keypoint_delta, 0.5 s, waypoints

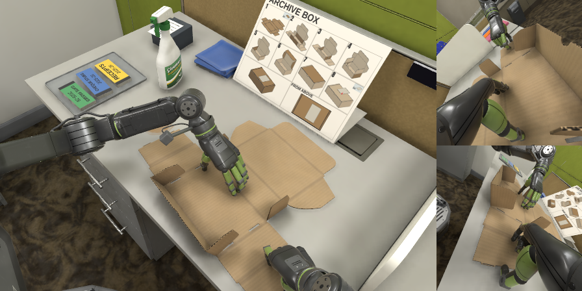R 138 777 278, -2 100 6, -38 -6 92, 37, tips 14 11 111, 15 81 111, 6 44 74, -10 40 66, -21 39 60. L 10 765 539, 2 100 -1, -73 2 69, 96, tips 16 8 123, 21 -105 125, 4 -106 125, -12 -107 121, -28 -104 102. Base. Camera 781, 1 76 65, 100 -1 0

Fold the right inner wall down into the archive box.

R504492490479502545490491518t502505500i500500500m500500500r500500500l500500500 L505514497489494505490505506t500499500i500499500m497493500l500500500 B500500500
